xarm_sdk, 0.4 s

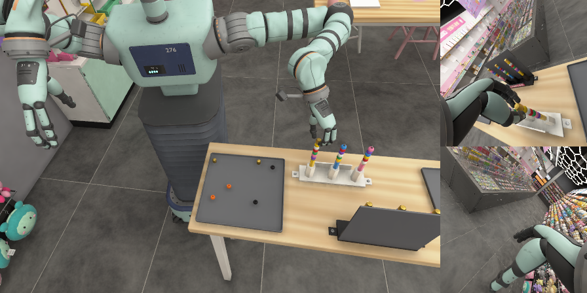R 527 -84 1251, 0 0 -100, 100 0 0, 81, tips 13 -10 103, 18 89 104, 3 90 105. L 373 452 989, -1 0 -100, -83 -56 0, 16, tips 13 -25 104, 20 -54 105, 6 -54 105. Base. Camera 866 248 1592, -62 -9 -78, -3 100 -9
right.set_servo_cartesian([526.8, -83.8, 1250.7, -180.0, -0.1, 90.0])
right.set_gripper_position(850)
right.move_thumb(12.6, -10.3, 103.3)
right.move_index(17.8, 89.0, 104.3)
right.move_middle(3.4, 89.6, 105.3)
left.set_servo_cartesian([373.3, 452.1, 988.9, 179.7, 0.3, -56.0])
left.set_gripper_position(172)
left.move_thumb(13.1, -24.9, 104.4)
left.move_index(20.0, -53.7, 104.8)
left.move_middle(5.5, -53.9, 105.2)
base.move(0.0, 0.0, 0.0)

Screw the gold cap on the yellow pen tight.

right.set_servo_cartesian([527.6, -84.1, 1250.3, -180.0, -0.1, 90.0])
left.set_servo_cartesian([376.5, 451.0, 989.4, 179.6, 0.2, -8.7])
left.set_gripper_position(80)
left.move_thumb(13.1, -29.7, 104.5)
left.move_index(20.0, -50.7, 104.8)
left.move_middle(5.5, -48.9, 105.2)
base.move(-0.1, 0.0, 0.0)
